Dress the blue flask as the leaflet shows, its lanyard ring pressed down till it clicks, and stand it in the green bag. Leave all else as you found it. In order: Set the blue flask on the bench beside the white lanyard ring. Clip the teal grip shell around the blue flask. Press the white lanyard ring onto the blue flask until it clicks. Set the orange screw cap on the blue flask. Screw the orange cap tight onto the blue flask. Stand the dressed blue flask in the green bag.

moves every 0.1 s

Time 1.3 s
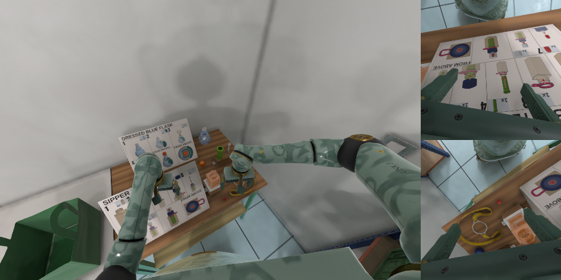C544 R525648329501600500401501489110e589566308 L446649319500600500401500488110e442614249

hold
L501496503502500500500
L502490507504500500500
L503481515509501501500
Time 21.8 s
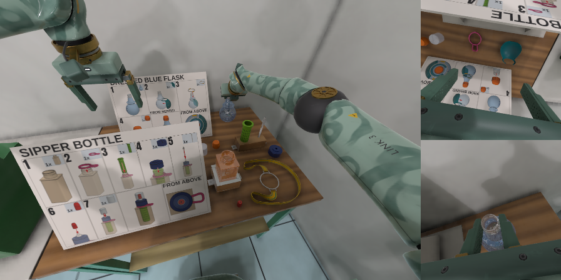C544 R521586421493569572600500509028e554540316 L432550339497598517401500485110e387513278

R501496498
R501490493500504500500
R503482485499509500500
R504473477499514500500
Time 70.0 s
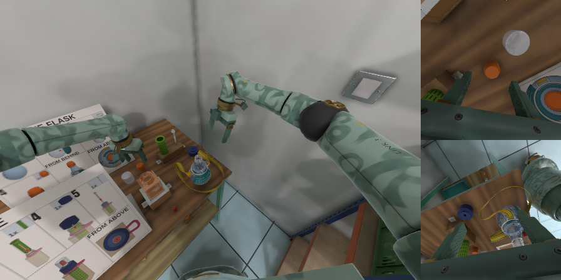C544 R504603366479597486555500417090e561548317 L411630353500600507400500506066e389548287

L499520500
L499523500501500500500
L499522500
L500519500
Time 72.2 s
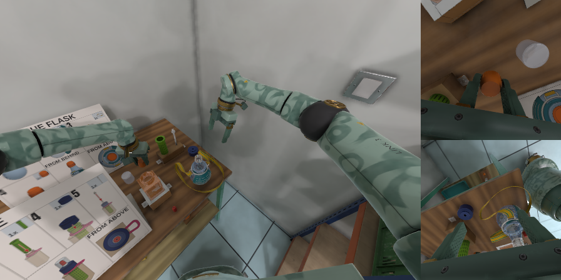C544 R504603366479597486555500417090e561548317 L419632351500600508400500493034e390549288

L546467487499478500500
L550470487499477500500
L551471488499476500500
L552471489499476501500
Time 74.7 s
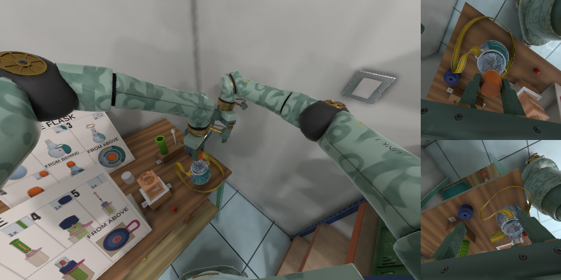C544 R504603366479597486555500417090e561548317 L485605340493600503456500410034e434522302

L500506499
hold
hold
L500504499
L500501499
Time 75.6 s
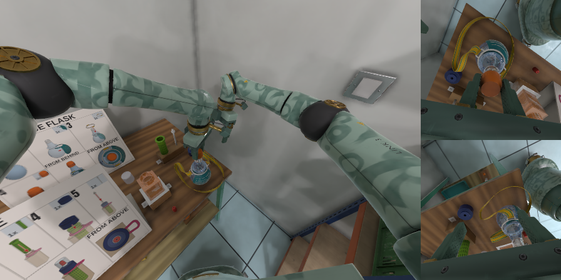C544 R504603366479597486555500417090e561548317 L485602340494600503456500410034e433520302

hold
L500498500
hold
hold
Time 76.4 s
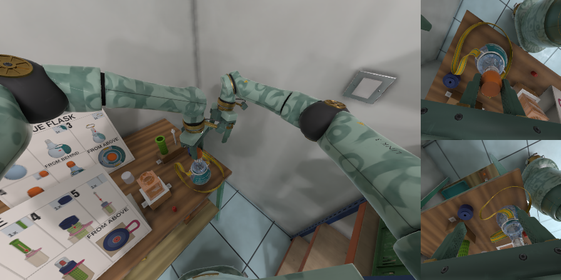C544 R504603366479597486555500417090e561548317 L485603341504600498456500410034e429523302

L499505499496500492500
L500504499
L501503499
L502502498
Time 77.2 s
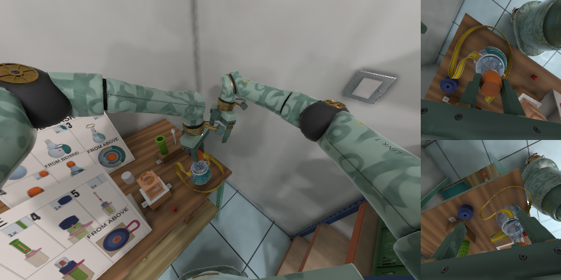C544 R504603366479597486555500417090e561548317 L486606340504600498456500410034e428525302

L501501499505500509500
L499501499504500508500
L498501501502500505500
R500500500 L498501501501500503500
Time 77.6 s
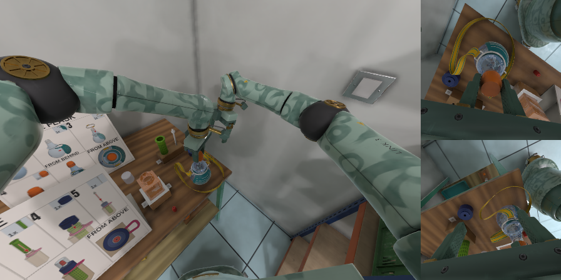C544 R504603366479597486555500417090e561548317 L486606340495600502457500410034e433523302

L499500500
hold
L500499499
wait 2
L500501499
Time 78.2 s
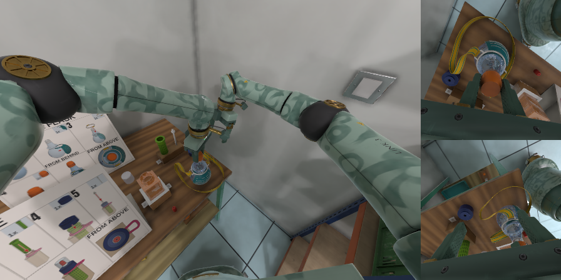C544 R504603366479597486555500417090e561548317 L485607340494600503457500410034e434523302

L500502499500501500500
L500504499500506500500
L500504500500512500500
L500504500500524500500
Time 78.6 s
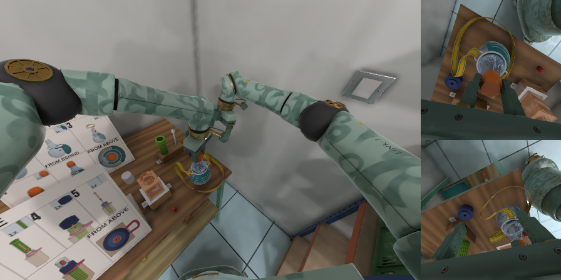C544 R504603366479597486555500417090e561548317 L485607340494600504449500414034e433524302

L500505499499536499500
L501505499499543499500
L501505499499548499500
L501505500499550499500
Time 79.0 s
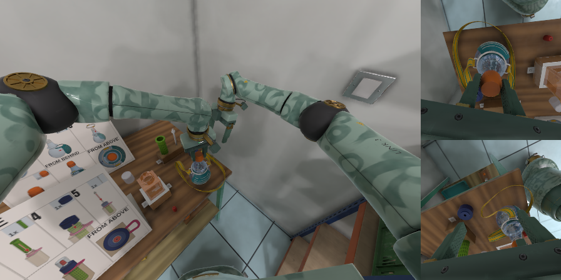C544 R504603366479597486555500417090e561548317 L485608340497600507406499465034e429529303

L502505500499550499500e489515500
L502505499499548498500
L502505499499544498500
L501505498499534499500
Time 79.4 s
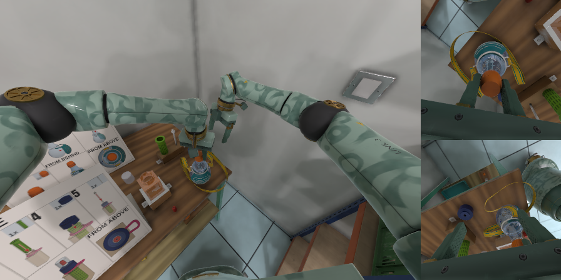C544 R504603366479597486555500417090e561548317 L486608341501600508403500524034e424534303

L501505498499522500525
L501505498499512500500
L500502500
hold
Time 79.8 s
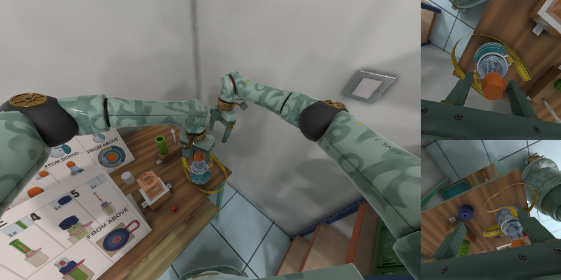C544 R504603366479597486555500417090e561548317 L486609340503600506410499544059e423537302

hold
hold
hold
hold
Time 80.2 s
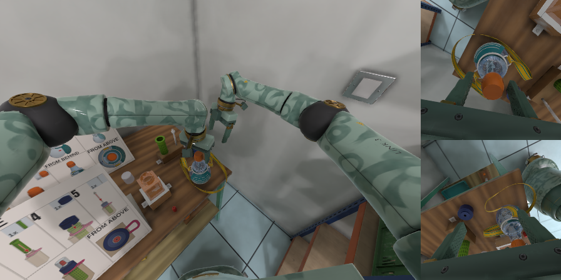C544 R504603366479597486555500417090e561548317 L486609340503600506410500544059e423537303

hold
hold
hold
hold
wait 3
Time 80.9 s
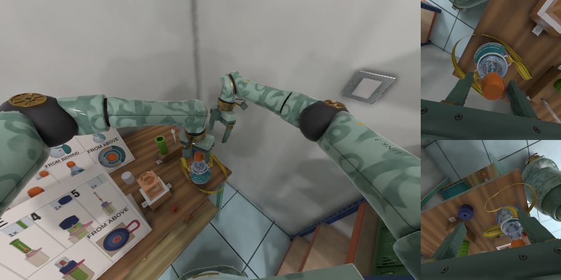C544 R504603366479597486555500417090e561548317 L486609340503600506410500544059e423537303

L500493499
L500485499500499500500
R498501497499501503500 L500477500500495500500
R496503493497501506504 L500473500499488499503
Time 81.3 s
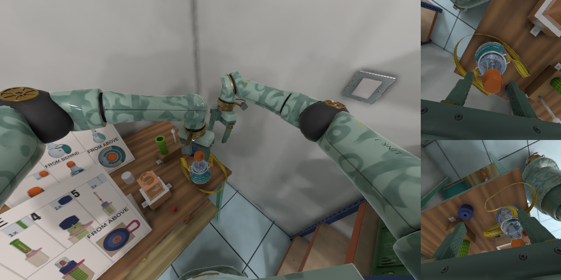C544 R504603366479597486555500416090e561549317 L486605340503600506410500543059e423533302

R494507488494502512500 L500478500498475499500
R490510482491503518510 L500486499498462499500
R489512478488504523500 L500493499498453500500
R490512477487504525500 L499495499497448500500
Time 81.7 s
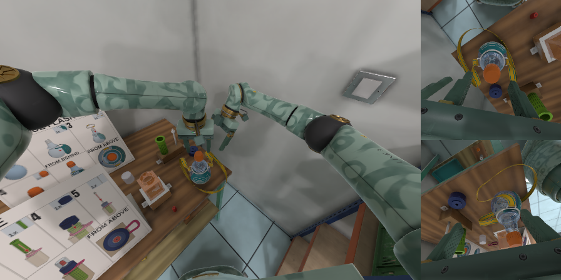C544 R500607359455586475551502414100e568558315 L486597340502600505400502492062e425525302

R491512476486504525500 L499496499498447500500
R492512476486504525500 L498496498498447500503
R494511477486504524500 L499496498498449500500
R496509479487503522500 L499496499498452500500
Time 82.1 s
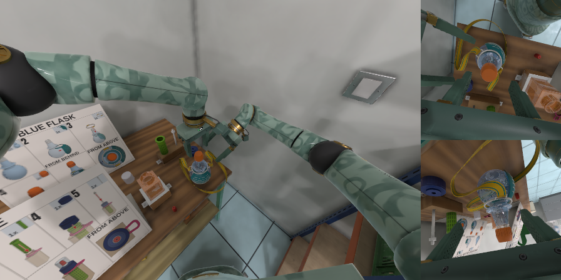C544 R496612349427558464546502411100e575573308 L485595340501600502435502424065e429518300

R498507484490502516500 L499497500499465501500
R499504490494502510500 L499498499500478501500
R500502495497501505500 L500499499500489500500
R500500498
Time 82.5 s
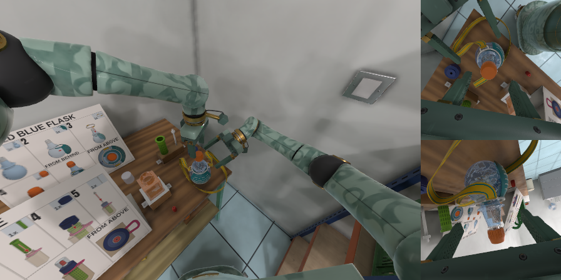C544 R496615345418541461543500410100e576580304 L485595340500600501467501406065e431514300

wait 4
R500500499
hold
R500500499
hold
hold
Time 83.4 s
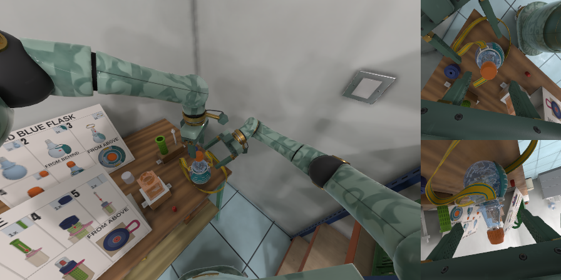C544 R496615345418541460543500410100e576580304 L485595340500600500467500406065e431514300

R496501498 L501503500
R491503496500500500497 L501507501500500500497
R485505493 L502513502
R482506491500500500496 L502517503500500500496
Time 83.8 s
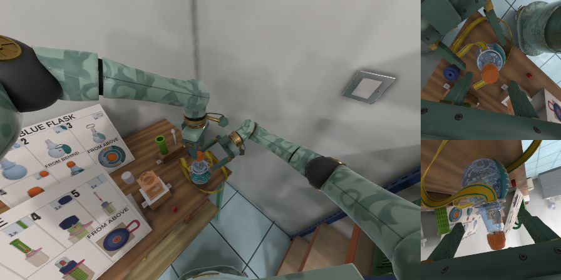C544 R491616342418541460543500410093e574581303 L486599341500600500467500406060e432517300

R481507491 L502518502e507509503
R484507492500500500495 L501516501
R486506492 L501514500
R488506493 L500513499
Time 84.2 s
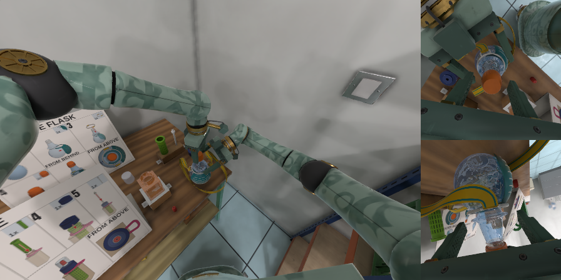C544 R484620339418541460543500410088e571584302 L486606341500600500467500406060e434521302

R491504495 L500508499
R494502497 L500505499500500500497
R497500498 L500502499
L500501500
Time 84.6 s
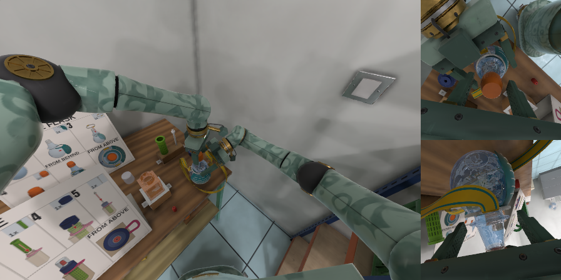C544 R482621338418541460543500410088e569585302 L486608341500600500467500406057e434523302

hold
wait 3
R501500500 L499499499
L498500499
R501500500
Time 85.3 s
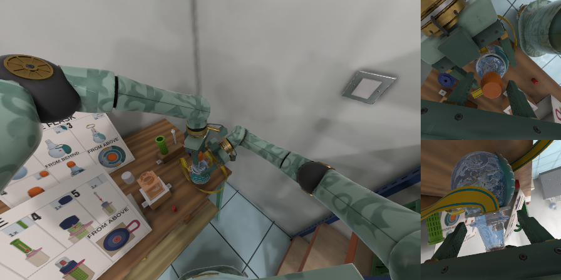C544 R482621338418541460543500410088e569585302 L486608341500600500467500406057e434523302

R500500500 L498501499
hold
hold
hold
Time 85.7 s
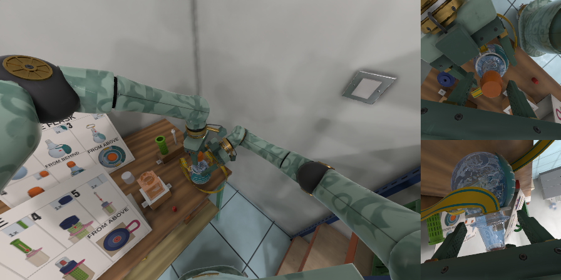C544 R483621339418541460543500410088e569585302 L485609341500600500467500406057e434523302

R500499500501500500460 L500499500500500500460
R500500500501500500460 L500499500500500500460
R500500500500500500460 L500500499500500500460
R500500499500500500490 L500500499500500500490
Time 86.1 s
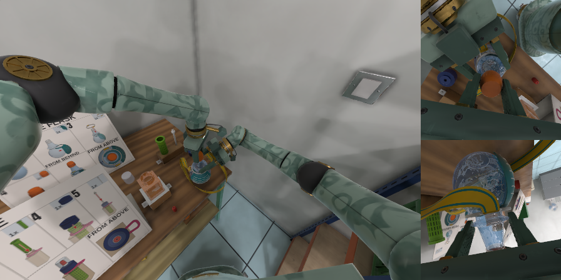C544 R482621339418541460544500410058e569585302 L485609341500600500467500406036e433523302

R500500500500500500490 L501500499500504500490
R500500500500500500490 L501500499500511500490
R500500500500500500490 L501500499500523499500
L501500499500536499500
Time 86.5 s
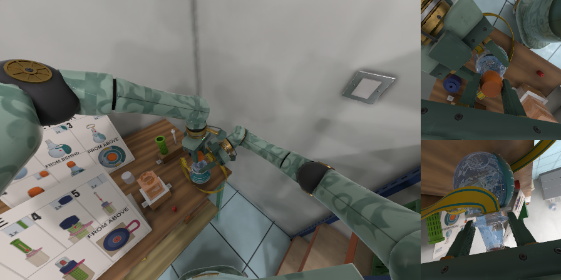C544 R483621339418541460544501410057e569585302 L485609341500600501446500416036e432524302

L501500499499545499500
L501500499499551499500
L501499498499553499500
L501499498499553499500
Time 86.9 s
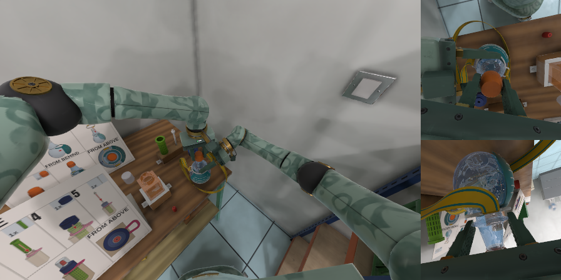C544 R483621338418541460544501410057e569585302 L485609341500600501403500474036e429530303

L501500498498552499500
L501499498498552499500e495513500
L501499498498553499500
L501499498499553499500
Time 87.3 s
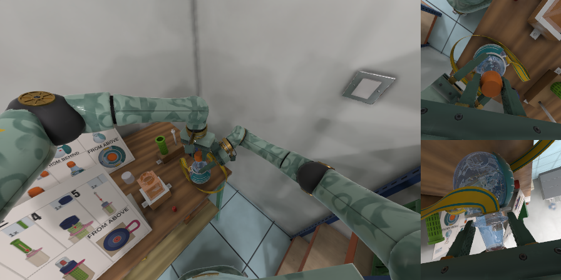C544 R483621338418541460544500410057e569585302 L485609341500600501412499548036e427536303

L500499498499552499500
L500499498498553499500
L500499498498553499500
L500499498499553499500
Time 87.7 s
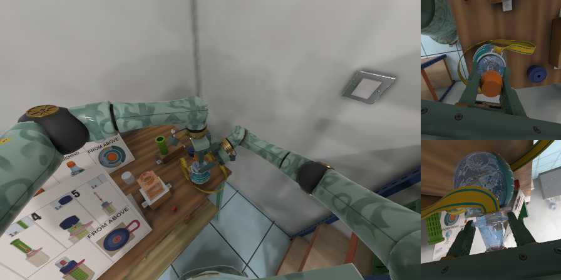C544 R482621338418540460544500410057e569585302 L485609341500600501470499596036e425543303

L500499498499553500500
L500499499499553500500
L500499499498553500500
L500499499499553500500e500509499
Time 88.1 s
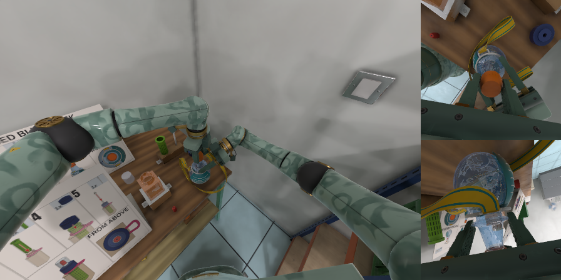C544 R482621339418540460544500410057e569585302 L485609341500600500546500589036e425548302

L500499499499552500500
L500499499499552500500
L500499500499552499500
L500499500500552499500
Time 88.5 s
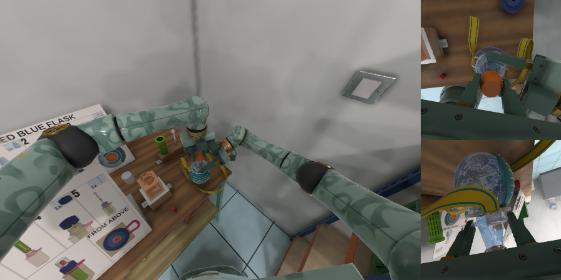C544 R482621339418540460543501410056e569585302 L485609341500600499591500541036e425553302

L500498500500553500500
L500498500500553500500
L501499500500553499500
L501499500500552499500
